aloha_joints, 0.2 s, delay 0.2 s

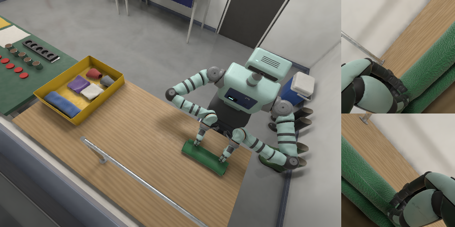R joints 73 50 -75 132 55 -117 135, 478 -92 851, 28 0 -96, 96 -1 28, 0, tips 13 36 102, 17 49 105, 3 49 104. L joints 72 49 -73 132 55 -116 133, 479 89 852, 27 0 -96, -96 1 -27, 1, tips 14 -36 102, 18 -49 105, 4 -49 104. Torso joints 178. Base. Camera 940 -118 1832, -48 -21 -85, -53 84 10
[1.257, 0.861, -1.279, 2.302, 0.959, -2.027, 2.316, 0.01, 0.014, -0.036, 0.102, 0.018, -0.049, 0.105, 0.004, -0.049, 0.104, 1.271, 0.868, -1.302, 2.309, 0.967, -2.045, 2.359, 0.01, 0.013, 0.036, 0.102, 0.017, 0.049, 0.105, 0.003, 0.049, 0.104, 0.178, 0.000, 0.000, 0.000]

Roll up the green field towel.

[1.200, 0.841, -1.321, 2.306, 0.863, -2.039, 2.342, 0.00, 0.015, -0.045, 0.098, 0.017, -0.041, 0.101, 0.004, -0.047, 0.103, 1.215, 0.843, -1.344, 2.311, 0.877, -2.064, 2.387, 0.00, 0.014, 0.045, 0.099, 0.018, 0.041, 0.101, 0.003, 0.047, 0.103, 0.178, 0.000, 0.000, 0.000]
